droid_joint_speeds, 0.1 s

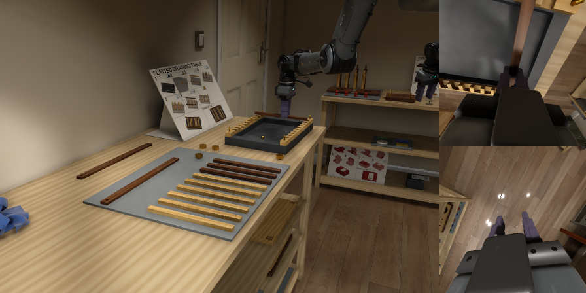R joints -14 8 10 114 -5 -83 3, 408 -378 144, 29 -20 -94, -10 -98 18, 40. L joints 26 -6 -7 60 27 -85 26, 563 185 74, 0 0 -100, 69 -72 0, 16. Torso joints 668. Base. Camera -825 956 469, 89 -31 -32, -33 -94 0

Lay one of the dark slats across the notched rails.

[0.00, 0.00, 0.00, 0.00, 0.00, 0.00, 0.00, 0.57, -0.01, 0.00, 0.00, 0.00, -0.04, 0.00, -0.05, 0.88, 0.000, 0.000, 0.000, 0.00]
